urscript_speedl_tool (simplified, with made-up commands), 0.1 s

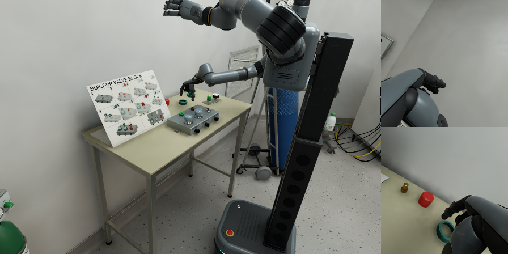R 10 559 1479, -9 100 0, -70 -6 72, 54, tips 17 -1 124, 28 94 125, 6 44 75, -13 40 67. L -38 53 1099, -43 21 88, 88 33 35, 96, tips 17 13 122, 29 -106 123, 6 -107 125, -18 -107 121. Base. Camera 1493, 2 47 88, 100 -5 0

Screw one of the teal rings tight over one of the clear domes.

right: speedl(in_tool([-0.059, 0.137, 0.063, 0.07, -0.40, -0.57]), a=5)
right: rq_move(112)
right: set_thumb([0.000, 0.000, 0.000])
right: set_index([0.000, 0.000, 0.000])
right: set_middle([0.000, 0.000, 0.000])
right: set_ring([0.000, 0.000, 0.000])
left: speedl(in_tool([0.000, 0.000, 0.000, 0.00, 0.00, 0.00]), a=5)
left: rq_move(0)
left: set_thumb([0.000, 0.000, 0.000])
left: set_index([0.000, 0.000, 0.000])
left: set_middle([0.000, 0.000, 0.000])
left: set_ring([0.000, 0.000, 0.000])
set_base([0.000, 0.000, 0.00])
